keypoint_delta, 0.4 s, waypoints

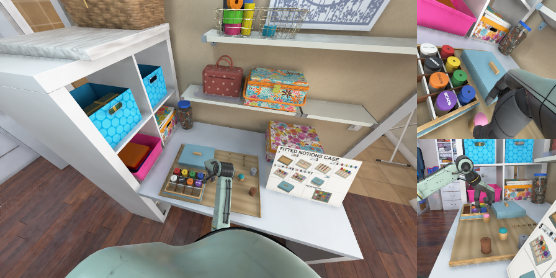R 10 783 445, -1 100 -1, -37 0 93, 33, tips 19 20 149, 20 92 150, 8 52 89, -13 48 80. Base. Head 33 46. Camera 877, 0 72 70, 100 0 0

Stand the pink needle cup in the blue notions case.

R514504507496499501503499504t500500500i500499500m500500500r500499500 B500500500
